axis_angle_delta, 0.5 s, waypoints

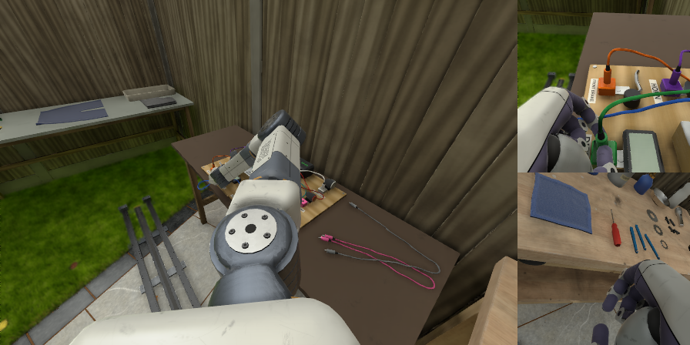R 392 -472 1063, 0 0 -100, 100 0 0, 6, tips 18 32 106, 18 62 108, 7 44 74, -10 40 66, -22 39 59. L -31 859 840, 35 50 -79, 79 -61 -3, 0, tips 18 -38 106, 18 -61 110, 7 -45 63, -10 -43 56, -22 -41 51. Base. Head 85 36. Camera 58 85 1432, 7 81 -59, 100 -9 0

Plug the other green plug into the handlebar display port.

right position: -0.1 0.1 0.1; rotation: -0.92 -0.37 -0.11 0.1; gripper: 0.7; thumb: 0.0 0.0 0.0; index: 0.0 0.0 0.0; middle: 0.0 0.0 0.0; ring: 0.0 0.0 0.0; little: 0.0 0.0 0.0
left position: 0.1 0.0 -0.8; rotation: 0.23 0.30 -0.93 10.5; thumb: 0.4 -2.7 -2.2; index: 0.7 3.1 -2.5; middle: 0.0 0.0 0.0; ring: 0.0 0.0 -0.1; little: 0.0 0.0 0.0
base: 0.0 0.0 0.0
